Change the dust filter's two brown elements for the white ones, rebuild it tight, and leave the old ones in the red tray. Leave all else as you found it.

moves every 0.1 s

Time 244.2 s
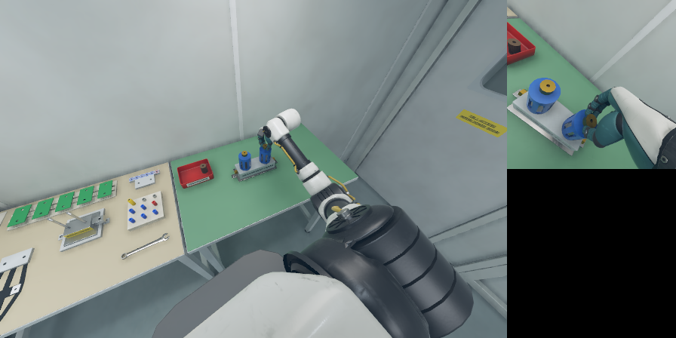C550 R516634400500600500456500590019t515530624i523563625m506565625r491541557l479541552e559608310 E466550

R500498499501556499500i499495498m500492497
R500498499500557499500t502516495i499492497m500489496r499501499
R500498499499558499500t502524492i498487496m500485494r500501499
R500498498499557499500t503529489i498485495m500483493
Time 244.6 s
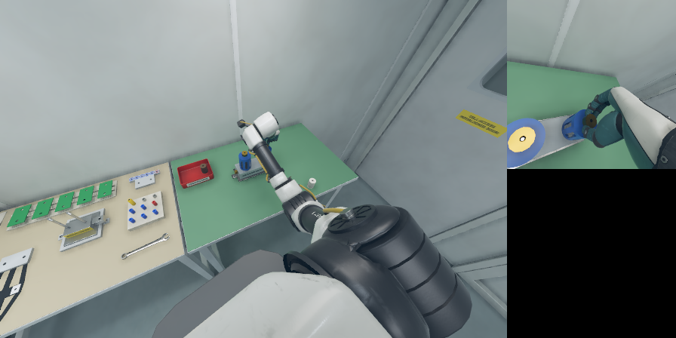C550 R516634401499600500535500594018t515530624i524562625m506564625r490542556l478542551e539615307 E466550

R500498498500557499500t503529488
R500498498499558499500t503527489i498487495m499484493r500501500
R500498498499556499500t502524491i498488496m498485494
R500498498499553499500t502522492i498490496m498488495
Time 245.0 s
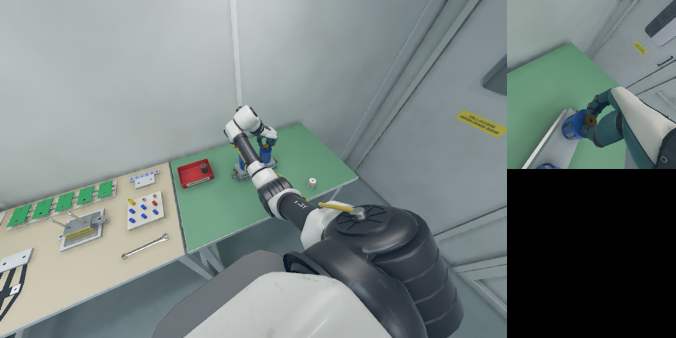C550 R516634401499600501592500539018t515530624i524562625m506564625r490543556l478542551e519606314 E466550

R500498497499546499500t501515496i498493498m499492497
R500498496499527499500t500504499i499498499m501498499
R500498496500504500500t500499500i500501500m501501500
R500498496500479500500t500497500i500503500m501503500
